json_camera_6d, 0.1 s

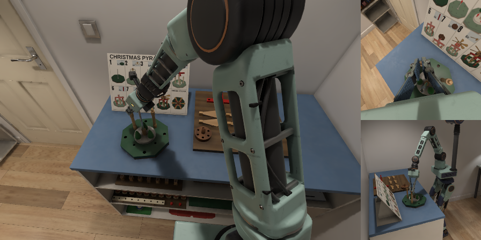R -214 -43 740, -50 25 83, 59 -60 54, 8. Base. Head 5 48. Camera 681, 0 -67 -74
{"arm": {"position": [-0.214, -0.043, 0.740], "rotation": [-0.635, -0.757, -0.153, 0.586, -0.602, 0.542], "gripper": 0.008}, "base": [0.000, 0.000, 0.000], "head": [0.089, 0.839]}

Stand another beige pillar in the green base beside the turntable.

{"arm": {"position": [-0.215, -0.044, 0.739], "rotation": [-0.635, -0.757, -0.153, 0.587, -0.602, 0.542], "gripper": 0.000}, "base": [0.000, 0.000, 0.000], "head": [0.089, 0.837]}
